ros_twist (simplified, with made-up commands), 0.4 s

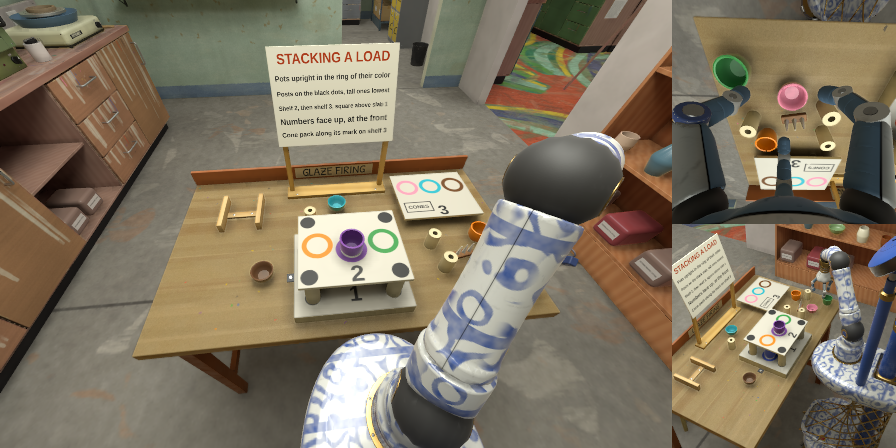R 359 -367 163, 0 0 -100, 48 88 0, 85, tips 0 -51 147, 44 25 147, -43 25 147. Base. Head -6 49. Camera 18 143 738, 66 -7 -75, -10 -99 0

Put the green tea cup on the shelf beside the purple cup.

twist: {linear: {x: -0.030, y: -0.187, z: -0.106}, angular: {x: 0.00, y: 0.00, z: 0.00}}
gripper: {position: 0.086}
thumb: {thumb_x: 0.000, thumb_y: 0.000, thumb_z: 0.000}
index: {index_x: 0.000, index_y: 0.000, index_z: 0.000}
middle: {middle_x: 0.000, middle_y: 0.000, middle_z: 0.000}
cmd_vel: {linear: {x: 0.000, y: 0.000}, angular: {z: 0.000}}
head: {pan: 0.00, tilt: 0.00}
